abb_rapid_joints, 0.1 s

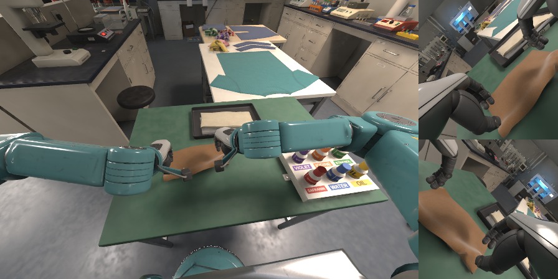R joints 83 39 -82 136 37 -90 78, 448 -93 869, 5 0 -100, 97 23 5, 25, tips 15 26 124, 21 66 125, 4 67 125. L joints 92 32 -93 138 39 -102 102, 425 87 869, 5 1 -100, -100 -1 -5, 25, tips 15 -27 124, 21 -67 126, 4 -67 125. Torso joints 214. Base. Head -8 50. Camera 185 -11 1262, 64 -9 -77, -14 -99 0
T_ROB_R: MoveAbsJ [82.7,39.4,-82.3,135.6,36.8,-90.4,78.4], vmax, fine, tool0;
T_ROB_R: g_MoveTo 25.4;
T_ROB_R: Set_thumb [15.3,26.4,124.2];
T_ROB_R: Set_index [21.0,66.3,125.2];
T_ROB_R: Set_middle [4.1,67.2,125.2];
T_ROB_L: MoveAbsJ [91.9,31.7,-93.0,138.1,39.2,-101.7,102.2], vmax, fine, tool0;
T_ROB_L: g_MoveTo 25.4;
T_ROB_L: Set_thumb [14.6,-26.6,124.1];
T_ROB_L: Set_index [21.2,-67.1,125.8];
T_ROB_L: Set_middle [4.3,-66.9,125.2];
Set_torso [213.8];
Set_base [0.0,0.0,0.0];
Set_head [-8.0,50.0];

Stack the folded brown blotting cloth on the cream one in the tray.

T_ROB_R: MoveAbsJ [82.5,39.6,-82.0,135.5,37.5,-90.3,78.4], vmax, fine, tool0;
T_ROB_R: g_MoveTo 25.6;
T_ROB_R: Set_thumb [15.1,26.4,124.3];
T_ROB_R: Set_index [20.9,66.4,124.4];
T_ROB_R: Set_middle [4.1,66.7,124.5];
T_ROB_L: MoveAbsJ [91.7,31.6,-92.8,138.2,39.6,-102.1,102.7], vmax, fine, tool0;
T_ROB_L: g_MoveTo 25.5;
T_ROB_L: Set_thumb [14.7,-26.1,124.5];
T_ROB_L: Set_index [21.2,-67.1,126.0];
T_ROB_L: Set_middle [4.3,-66.2,125.4];
Set_base [-0.1,-0.2,0.0];
Set_head [-8.1,50.0];
